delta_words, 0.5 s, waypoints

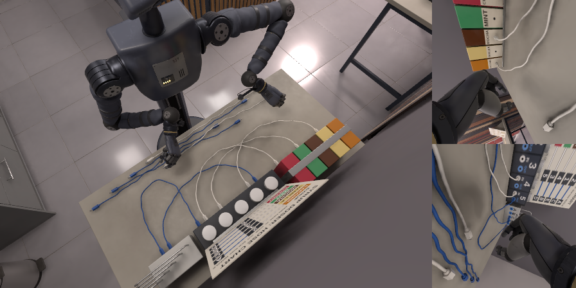R -254 984 314, -62 52 -59, 71 6 -70, 12, tips 15 28 124, 15 67 125, 6 43 74, -10 40 66, -22 40 59. L 304 983 650, 65 64 40, -48 -5 87, 13, tips 15 -27 125, 15 -67 125, 6 -44 74, -10 -40 66, -22 -40 59. Base. Camera 1937, -2 92 38, 100 2 0

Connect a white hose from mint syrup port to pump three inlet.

R right 1 down 32 away 22 tipaway 3 cw 6 tipright 3t500500500i501500500m500500500r500500500l501500499 L left 10 down 32 away 92 tipaway 2 ccw 8 tipright 4 open 1t500500500i500500500m500500500r500500499l501500499 B500500500
